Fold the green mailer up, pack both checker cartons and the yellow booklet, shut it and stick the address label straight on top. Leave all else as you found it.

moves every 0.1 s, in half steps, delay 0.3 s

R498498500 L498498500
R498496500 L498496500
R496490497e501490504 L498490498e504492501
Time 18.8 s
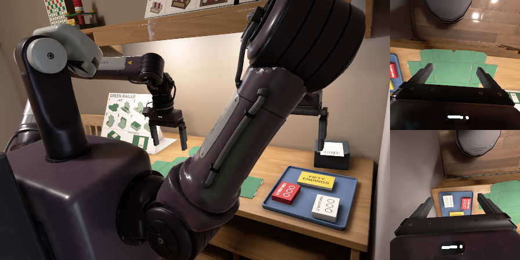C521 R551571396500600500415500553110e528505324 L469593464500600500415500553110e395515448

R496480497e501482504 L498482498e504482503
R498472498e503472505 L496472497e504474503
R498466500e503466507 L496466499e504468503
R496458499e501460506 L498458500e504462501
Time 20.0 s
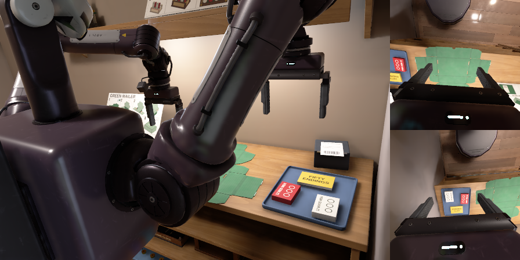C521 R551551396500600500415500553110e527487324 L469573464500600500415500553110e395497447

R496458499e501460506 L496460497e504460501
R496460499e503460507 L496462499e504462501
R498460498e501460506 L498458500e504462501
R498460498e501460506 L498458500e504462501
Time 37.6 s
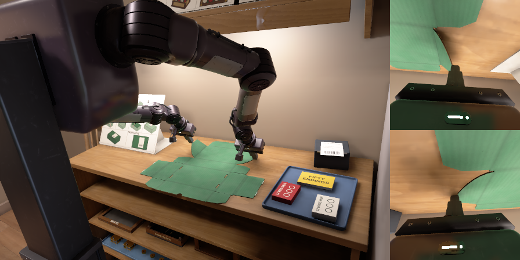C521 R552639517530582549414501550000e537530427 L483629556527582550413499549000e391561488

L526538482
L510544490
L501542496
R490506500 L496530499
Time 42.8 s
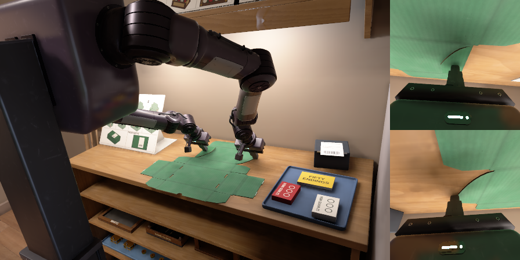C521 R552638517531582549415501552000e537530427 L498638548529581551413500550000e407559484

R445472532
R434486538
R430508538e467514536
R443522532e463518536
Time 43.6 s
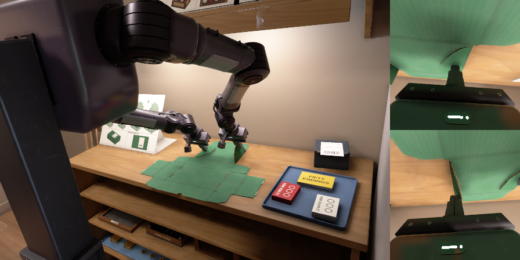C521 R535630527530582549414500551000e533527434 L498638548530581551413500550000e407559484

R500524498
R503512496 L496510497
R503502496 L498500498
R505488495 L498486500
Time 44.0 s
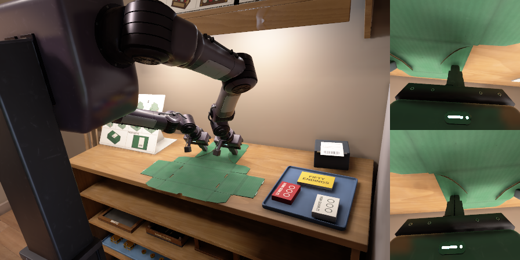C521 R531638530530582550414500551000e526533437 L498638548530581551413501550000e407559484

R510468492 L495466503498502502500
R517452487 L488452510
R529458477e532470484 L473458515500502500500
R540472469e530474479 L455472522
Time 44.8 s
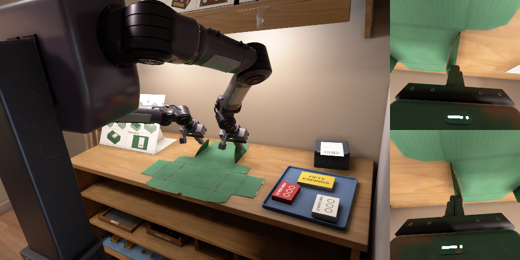C521 R539630525530582549414500551000e536526431 L493630552529582549414500551000e398561486

R502516405493500505500e526496450 L414518457493500505500
R497518406493500505500e524492450 L417518454493500505500
R497518420493500505500 L430516460493500503500
R497512442495500503500 L449512470493500503500
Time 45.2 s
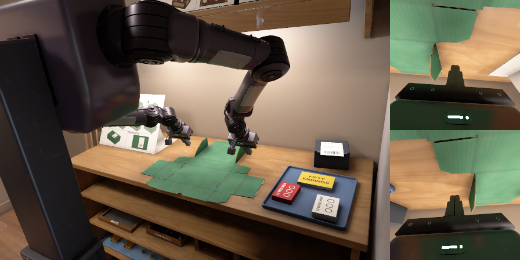C521 R545631509529583548414500551000e544523420 L476631550528583548414500551000e382564484

R498508469496500501500 L470508484
R500502490
hold
hold
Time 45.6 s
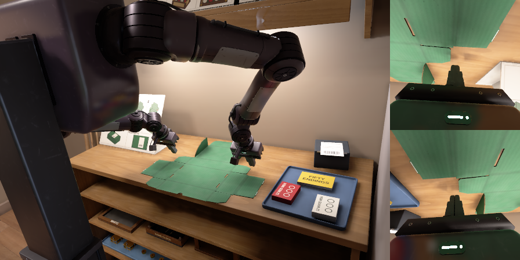C521 R544634492526586544414500551000e548521409 L461634541526586543414500551000e368566478

hold
hold
L498500498
R498498500 L498500498
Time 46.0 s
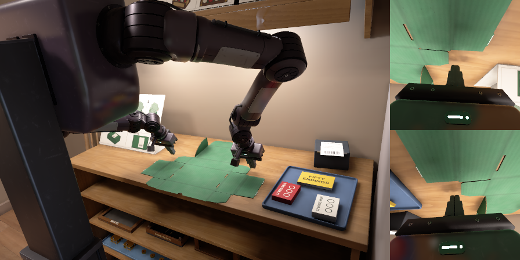C521 R544635491526587543414500551000e548521409 L460635541526587543414500551000e367566478

hold
hold
hold
R498512500 L500516498
R498524502 L502530498
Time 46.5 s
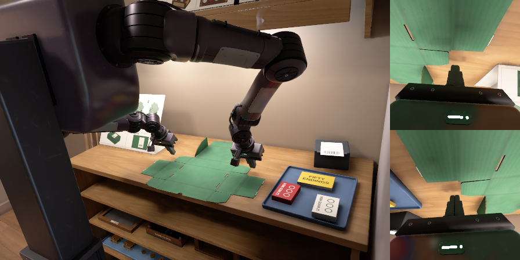C521 R544635491526587543414500551000e548521409 L460635541526587543414500551000e367566478

R498526502 L505528497
R494520501 L509516494
R491510502 L512506490
R487504504 L514504488
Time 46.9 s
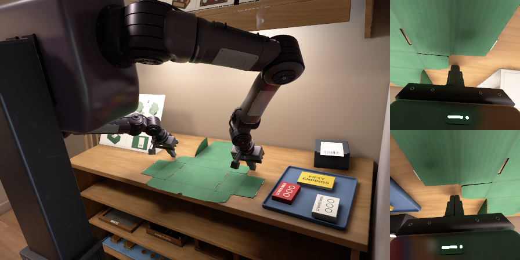C521 R544638491526587543414500551000e547523410 L461639541525587543414500551000e369566478

L514494490
L512482492
R491506502 L511468494e501498506
L514464488
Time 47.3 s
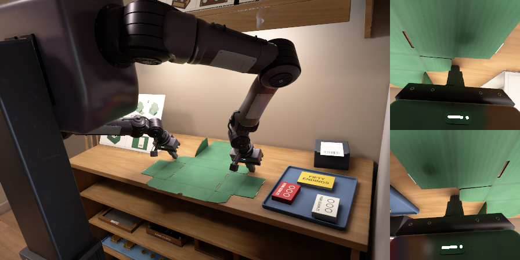C521 R543640492527586543415501552000e546525412 L463640539525587543414499551000e371566478

L521462484
L530460481
L542466473
L553474469
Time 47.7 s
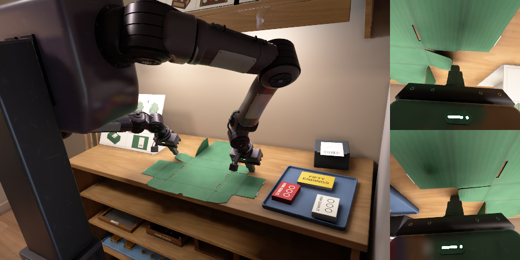C521 R543640492527586542415501552000e546525412 L464634538525587543414499551000e370566479

L560488462
L557502466
L550514471
L537528476
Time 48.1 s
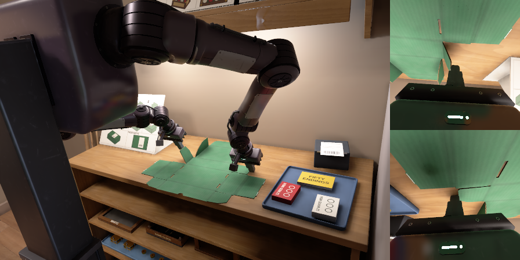C521 R543640492527586542415501552000e546525412 L473627533525587543414500551000e374567479

L523538484
L512544490
L503544496
L496538499
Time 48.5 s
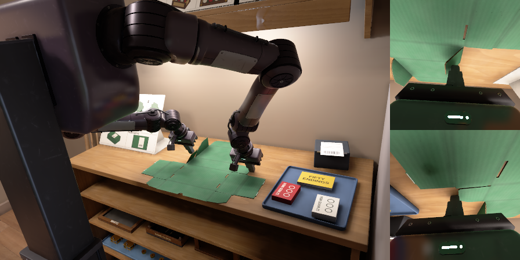C521 R543640492526587542414501552000e546525412 L483630527525587543414500551000e383567479

R487504506 L496522499
R484504507e495498513
R484494507
R482482509
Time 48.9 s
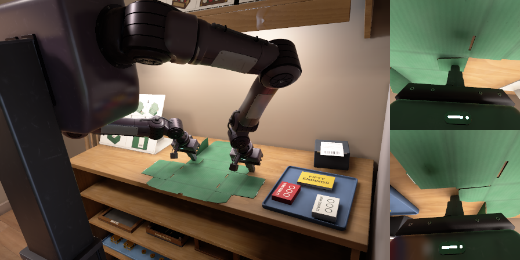C521 R543640492527586543414501552000e546525412 L485638526526586543414500551000e386567479

R480468510
R475460514
R470458517
R464460520
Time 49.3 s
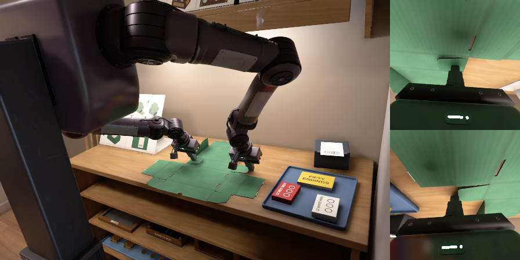C521 R543638492527587542415502552000e546524413 L485638526526586543414500551000e386567479

R452466526
R443476532e491498529 L496514499
R434490538e482506541
R440500538e478514541
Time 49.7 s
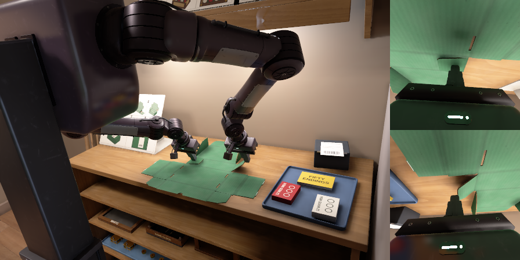C521 R538629495527587542415502552000e548521412 L485638526526586543414500551000e386567479

R448514529e475522538
R457528524e473526536
R471538515e474526530
R482544507
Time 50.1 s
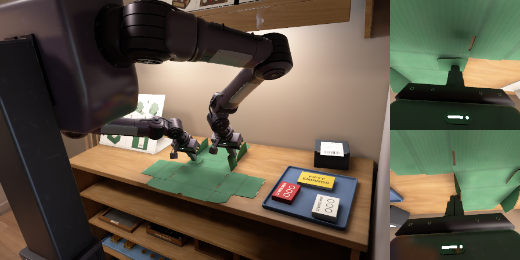C521 R525627502526587543414500551000e544522419 L485638526526586543414501551000e387567479

R493544503
R500538500
R500522498
L496512499
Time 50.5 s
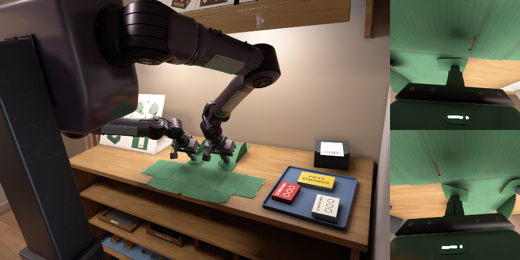C521 R520636505526587543414500552000e539528425 L485638526526586543414501551000e386567479

R502500498 L496500499
R505484497 L494484501
R514462490e519474487 L482462507
R524448482e526464479 L469448513
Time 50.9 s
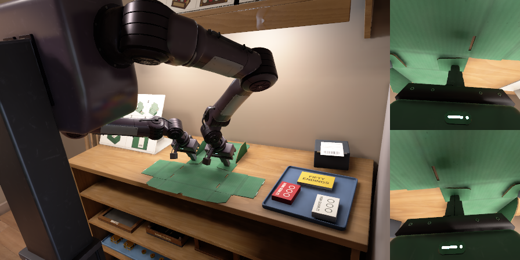C521 R520638506526586543414500552000e537530426 L485638526526586543414501551000e387567479

R537460468e528470469 L454460518
R544478459e528476460 L441480519
R539494442e527482452 L428496507
R523506421495500503500e524486446 L419506485495500503500e436500484
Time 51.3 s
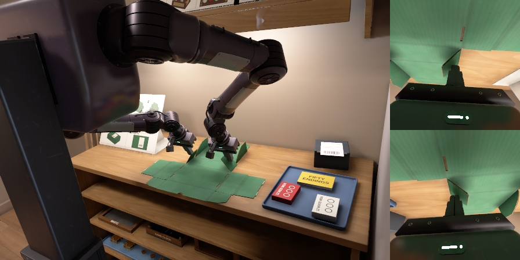C521 R524631503526587543414500551000e542525422 L480631529526587543414500551000e382567479

R497510406489500506500e520490449 L417510452489500506500
R475510398484500509500e515492454 L422510428484498509500
R465514394484500511500e512492457 L422514418484498511500
R463514393482500511500 L424514418482500511500
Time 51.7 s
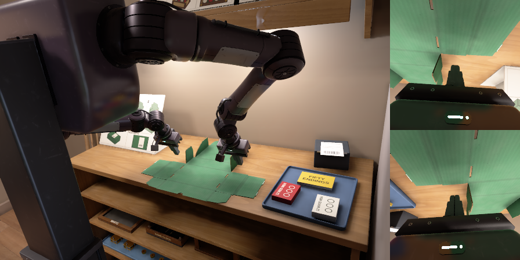C521 R531630488524588540414500552000e548520411 L464630528524588540414500551000e368567476

R465514396482500511500 L423514420482500511500
R466514398482500511500 L425514423482500511500
R470510411484500509500e503496472 L436514431484500509500
R476508432487500506500e503496484 L451510446488500508500
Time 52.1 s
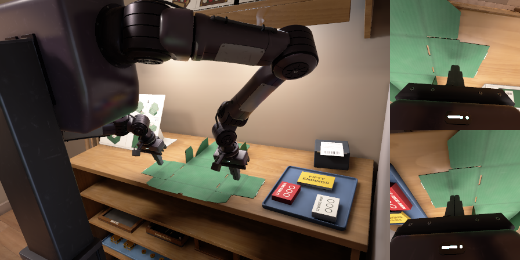C521 R524633465517594529414500551000e551518400 L447633510517594528414500551000e357568464

R486504465493500503500e501498492 L473506470493500505500
hold
R498500500
L498500500
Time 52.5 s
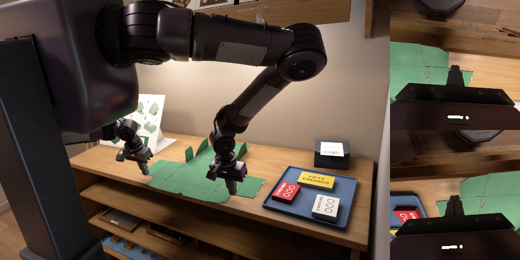C521 R518635448511598518414500551000e552518393 L434635497511598519414500551000e350568450

R498500498 L498502498
R496512497 L501516496
R496524497 L504528499
R496524499 L506526499
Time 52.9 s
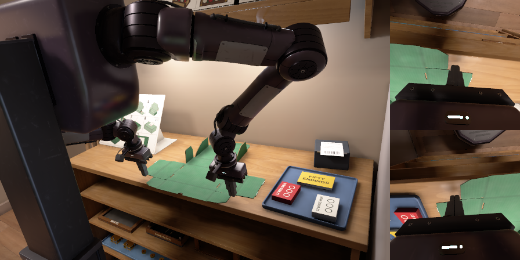C521 R518636447511598518414500551000e552518392 L434636497511598518414500551000e350568449

R496520501 L509518494500502500500
R491512502 L512508490
R489504504 L517504487
L514494488
